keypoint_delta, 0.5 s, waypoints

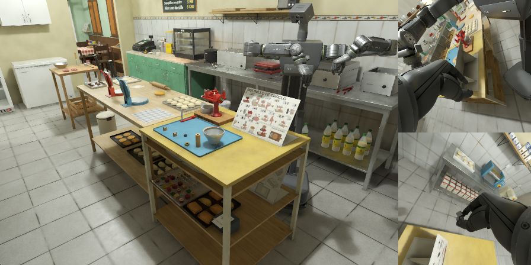R 593 402 1470, 0 100 3, 34 3 -94, 2, tips 14 29 105, 14 50 106, 6 38 53, -9 36 47, -18 35 43. L 811 365 1576, -1 100 0, 94 1 -33, 7, tips 12 -26 104, 13 -53 105, 5 -37 62, -8 -34 55, -18 -33 50. Base. Camera 765, -1 42 91, 100 3 0

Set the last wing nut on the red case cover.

R496498506502500496498500504t502516495i502483494m500500500r501499501l501499501 L493498507506500496498500500t500501500i500500500m500501500l500500499 B417402355
